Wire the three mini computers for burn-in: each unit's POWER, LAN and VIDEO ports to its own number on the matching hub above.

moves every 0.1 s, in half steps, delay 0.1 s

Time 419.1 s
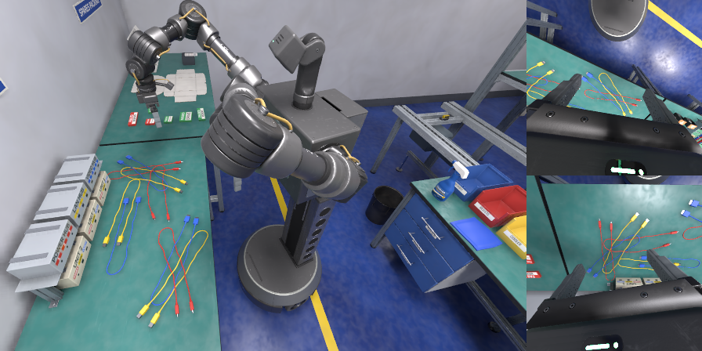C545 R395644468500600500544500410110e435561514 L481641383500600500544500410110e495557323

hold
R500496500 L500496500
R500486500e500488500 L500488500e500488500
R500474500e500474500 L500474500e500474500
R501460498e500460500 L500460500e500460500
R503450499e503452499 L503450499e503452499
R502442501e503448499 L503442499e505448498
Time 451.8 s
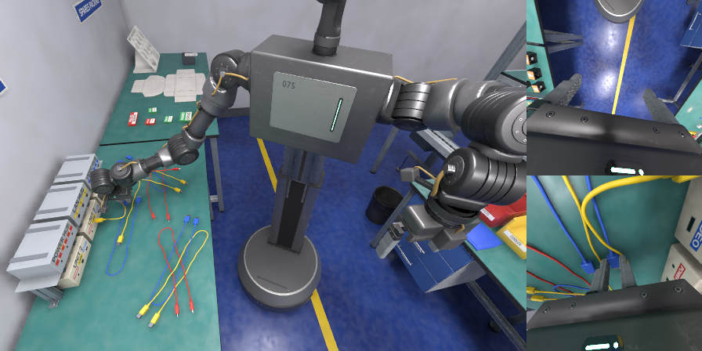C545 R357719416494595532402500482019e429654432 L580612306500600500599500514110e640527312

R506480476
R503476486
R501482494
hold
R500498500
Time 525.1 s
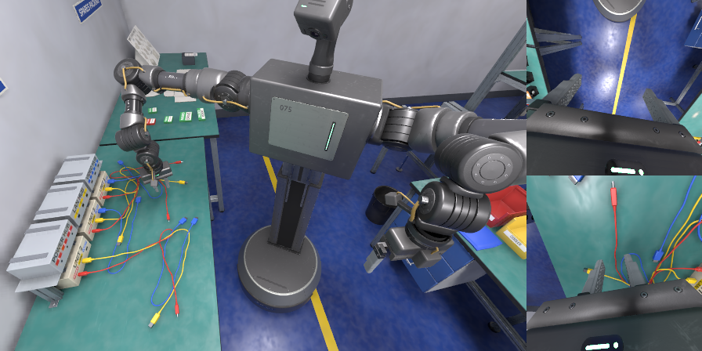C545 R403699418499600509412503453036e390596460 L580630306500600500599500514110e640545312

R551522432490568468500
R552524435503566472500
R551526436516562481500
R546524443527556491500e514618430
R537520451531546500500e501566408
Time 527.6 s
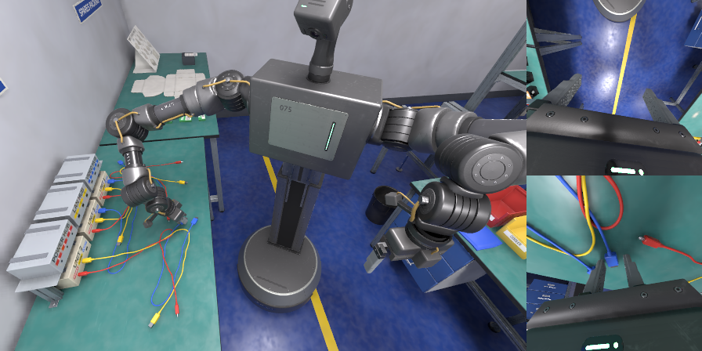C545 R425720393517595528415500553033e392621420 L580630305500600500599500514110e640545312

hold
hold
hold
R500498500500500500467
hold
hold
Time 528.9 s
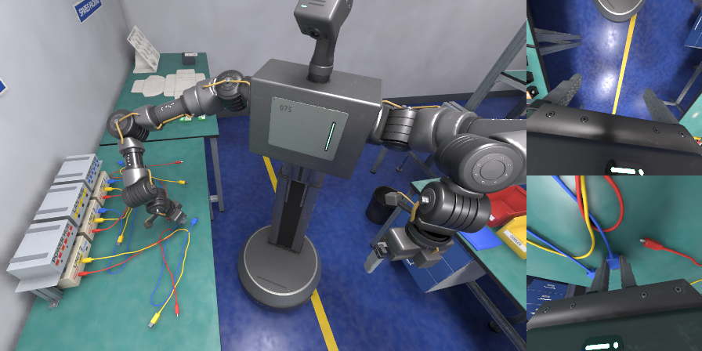C545 R425720393517595527415500553019e392622420 L580630305500600500599500514110e640545312

R502450501e488458498
R502452501e489458494
R500458500e491462495
R500474500e495476497
hold
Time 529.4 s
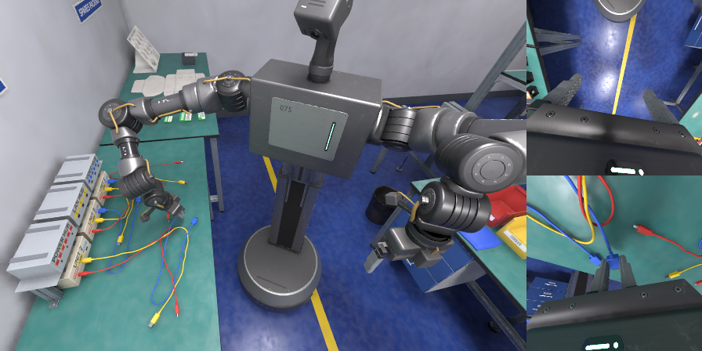C545 R425709393517595527415500553019e389612420 L580630306500600500599500514110e640545312

hold
hold
B500500501
B500500507
B500500516
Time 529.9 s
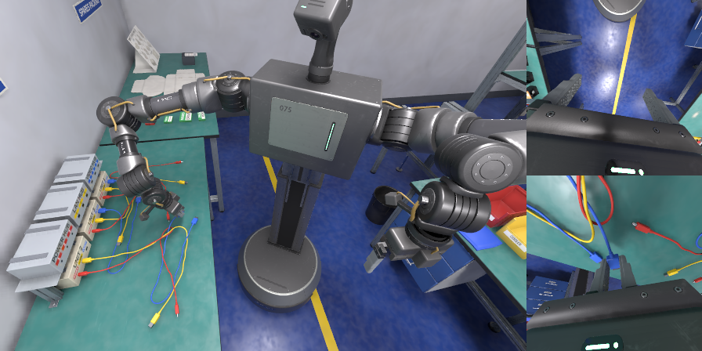C545 R425708393517595527415500553019e389611419 L580630306500600500599500514110e640545312

B500500527
L504500500500498500500 B500500536
R504498497 B500500545
B500500552
L502500501 B500500560
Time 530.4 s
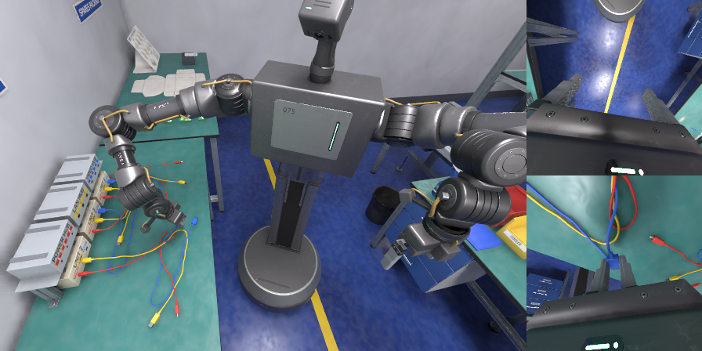C545 R429708380514595529410500544019e391611403 L593630310500600500597500525110e651545323

R500500500 B500500567
L502500501 B500500573
B500500577
R503500499 B500500580
B500500583
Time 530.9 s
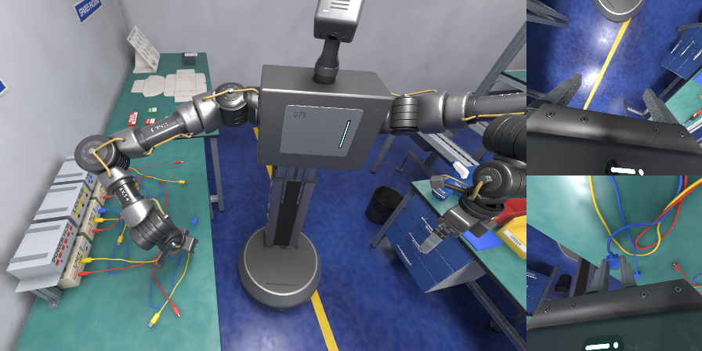C545 R444708352507595532402500521019e401611365 L620630324500600500588500548110e674545352

L501500503 B500500583
R500498500 B500500584
B501500583
B501500580
B500500578
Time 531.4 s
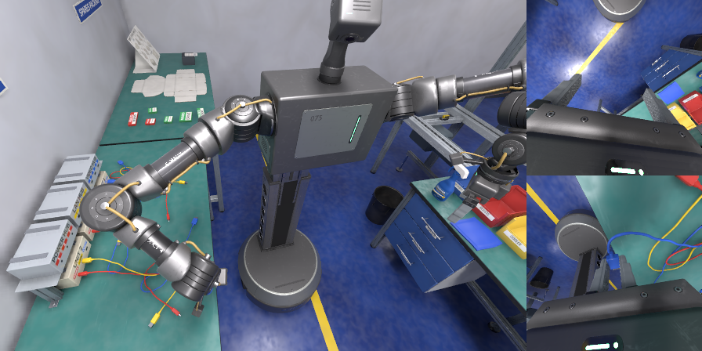C545 R474708322496595532401500487019e433611316 L650630354500600500567500574110e692545402

B500500571
R497500501 B500500568
B500500561
B500500554
L499500497 B500500544
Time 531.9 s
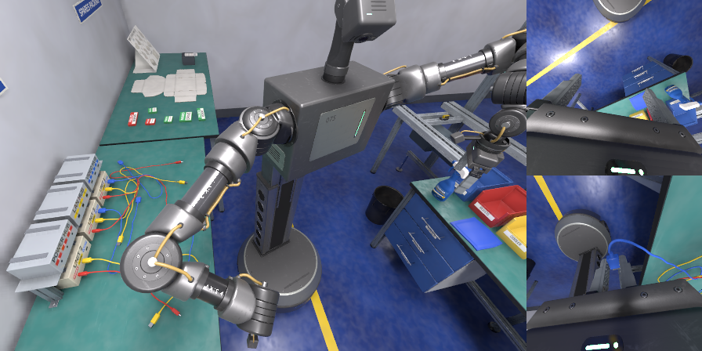C545 R499708308489595530406500465019e457611295 L663630379500600500549500587110e694545430

B500500535
R497500501 B500500526
B500500516
L499498497
hold
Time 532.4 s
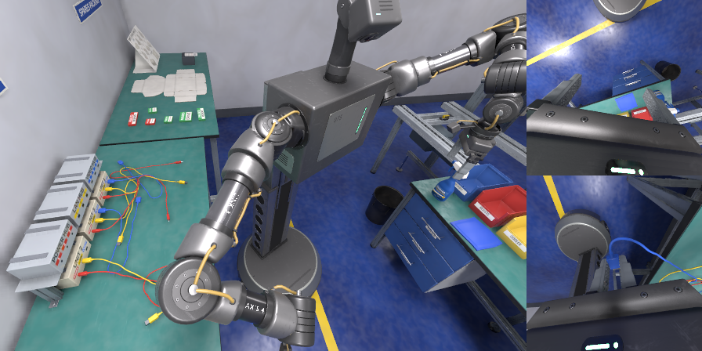C545 R514708303485595529411500454019e473611286 L668630393500600500538500593110e692545448

L498500499
hold
R500500500
hold
hold
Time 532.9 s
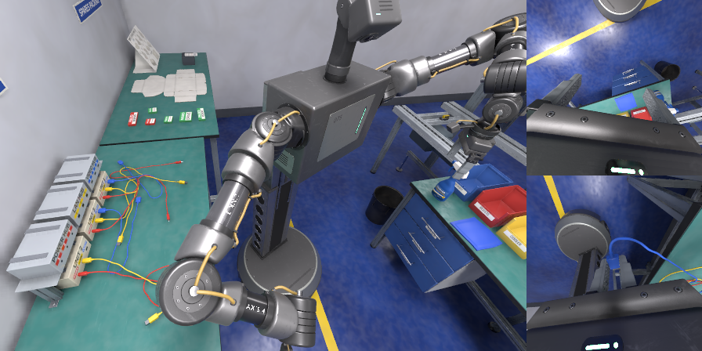C545 R514708303485595529411500454019e473611285 L668630393500600500538500593110e692545447

R488500505500490500500e498492499
R472498510500480500500e494484499
R445498519500474500500e471480508
R419498526500472500500
R397500534500472500500
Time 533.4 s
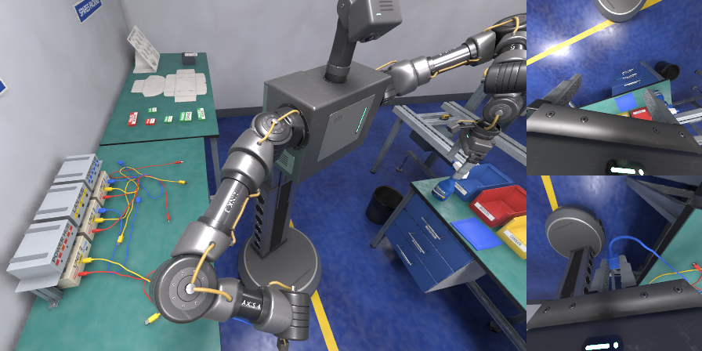C545 R506708306481595527418500443019e471609286 L668630393500600500538500593110e692545447

R386500538500470500500
R381500537500470500500
R381498537500470500500
R379498538500472500500
R379498538500472500500
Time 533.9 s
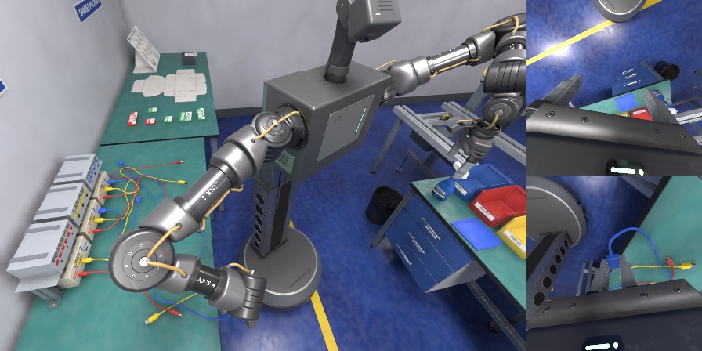C545 R479708315476595521435500424019e451605297 L668630393500600500538500593110e692545447

R379500538499472502500
R378500540499470502500
R376498539500470500500
R376498539500470500500
R376498539500470500500
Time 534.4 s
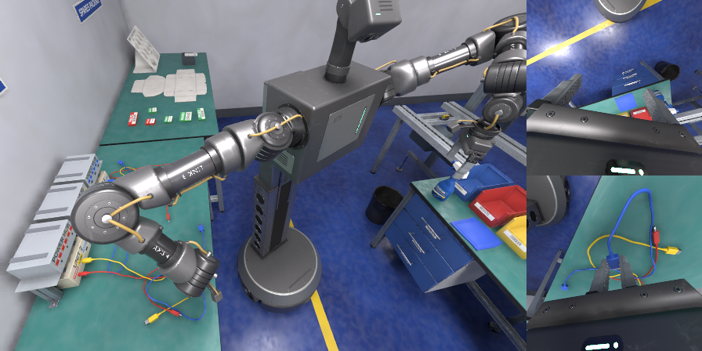C545 R446708325470594514457500410019e430592317 L668630393500600500538500593110e692545447

R377500537500472500500e457446574
R376498539500470500500e461450575
R377500537498470499500e470458566
R378500540498470499500e490460528
R379502538500470500500e509472487
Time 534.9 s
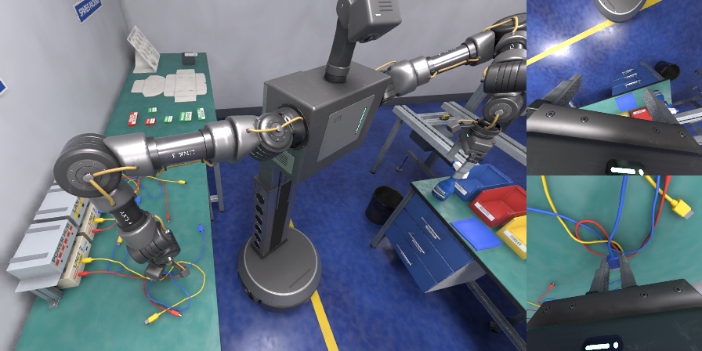C545 R418708334468594507478500402019e423582331 L668630393500600500538500593110e692545448

R377500537500470500500e521494459
R383504534500472500500e526526446
R392504530500474500500e529556441
R402506528498474499500e531584440
R407510526498474499500
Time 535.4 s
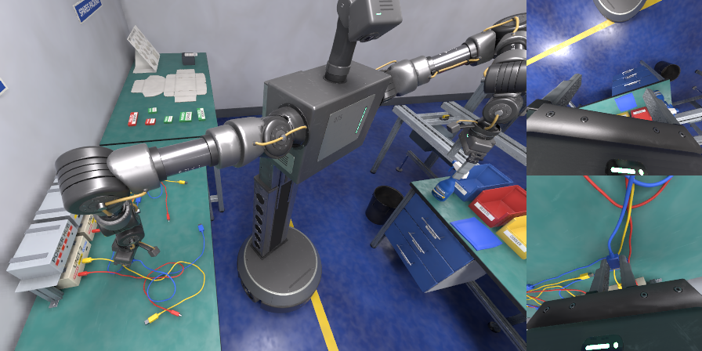C545 R390709343467594500502500400019e427584322 L668630393500600500538500593110e692545447

R406514530497474501500
R405520532499476502500
R404526533500480500500e489618551
R409530532498486499500e476590576
R417526529e470562584
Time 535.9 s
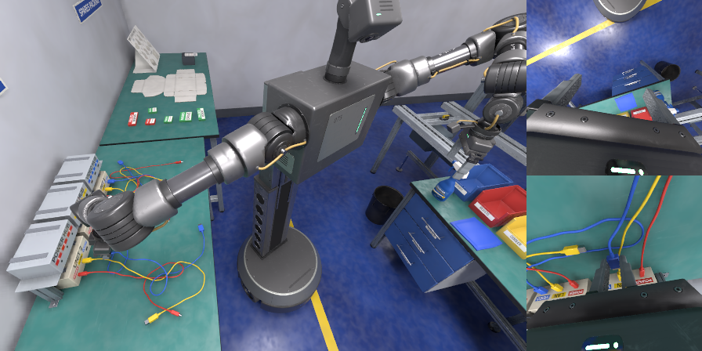C545 R366713350469595494522501402019e431612321 L668630393500600500538500593110e692545448

R434522522497498501500e475540575
R463510510
R487504500
hold
hold
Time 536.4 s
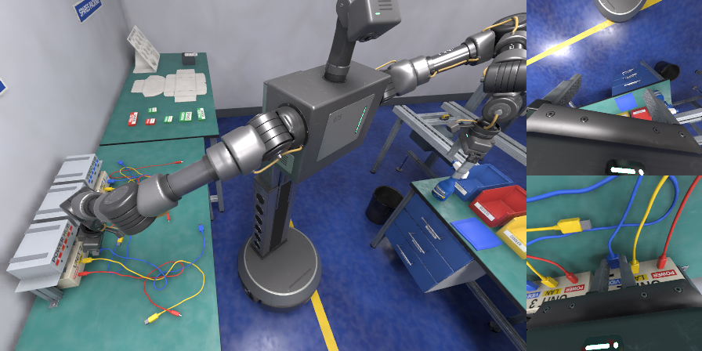C545 R355716355469595492524500403019e426622335 L668630393500600500538500593110e692545447

hold
hold
R493500510498502504500
R488500519498502508500
R485500519498504508500
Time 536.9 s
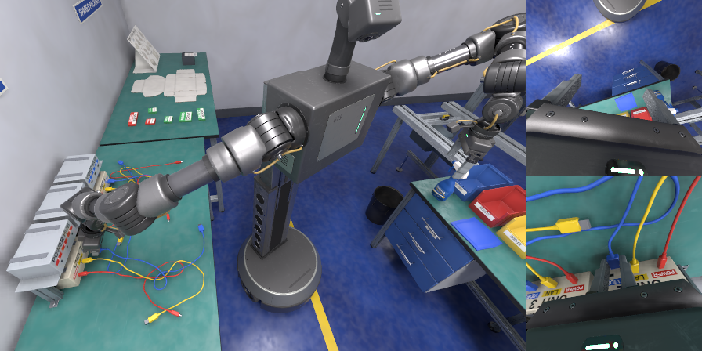C545 R355717355467594492523500403019e426622335 L668630393500600500538500593110e692545447

R486500513499502506500e495496509
R487498507500502504500e494492508
R490498502e495492506
Re495496504
R498500499
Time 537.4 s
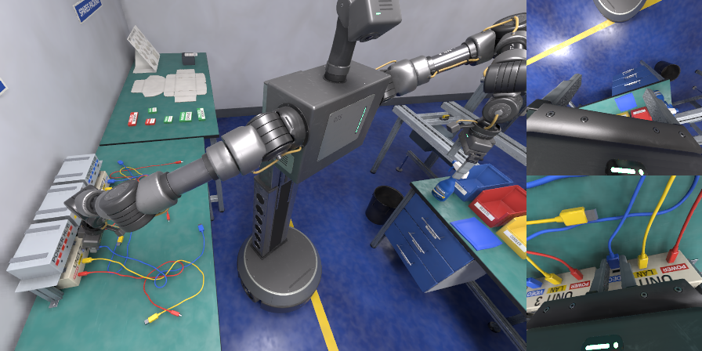C545 R352717358463593492522500402019e425621337 L668630393500600500538500593110e692545447

hold
hold
R500500500
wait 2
R497500501
R495498502
R491498500
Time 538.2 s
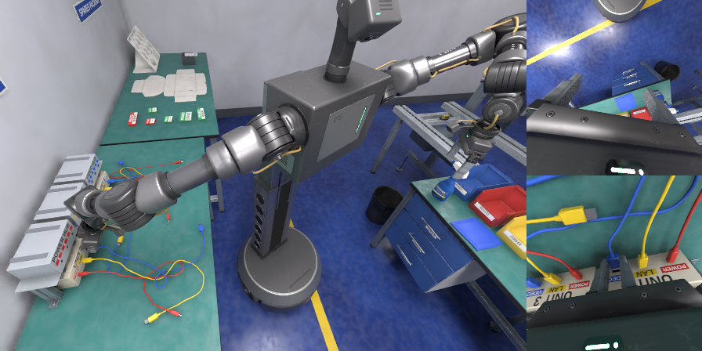C545 R351717358463593492522500402019e424621338 L668630393500600500538500593110e692545447

R488498498
R484500496
R481500497
R476500494498500504500
R471500491498500508500
